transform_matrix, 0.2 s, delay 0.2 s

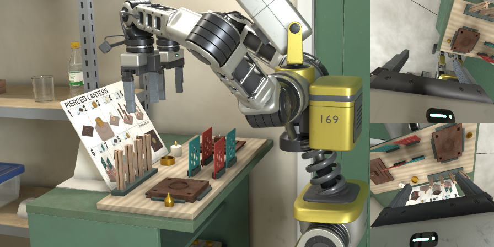R 404 -8 1133, 0 0 -100, 0 100 0, 110. L 330 304 1167, 0 0 -100, 0 -100 0, 110. Base. Camera -333 1552 1440, 40 -89 -23, -92 -40 -4
right matrix: -1.000 0.000 -0.001 0.404 0.000 1.000 0.002 -0.008 0.001 0.002 -1.000 1.133; gripper: 0.110
left matrix: 1.000 0.001 -0.001 0.330 0.001 -1.000 0.001 0.304 -0.001 -0.001 -1.000 1.167; gripper: 0.110
base: 0.000 0.000 0.000

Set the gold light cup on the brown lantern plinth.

right matrix: -1.000 0.000 0.000 0.404 0.000 1.000 0.000 -0.008 0.000 0.000 -1.000 1.133
left matrix: 1.000 0.001 0.001 0.328 0.001 -1.000 0.000 0.305 0.001 0.000 -1.000 1.167
base: 0.003 0.000 -0.020
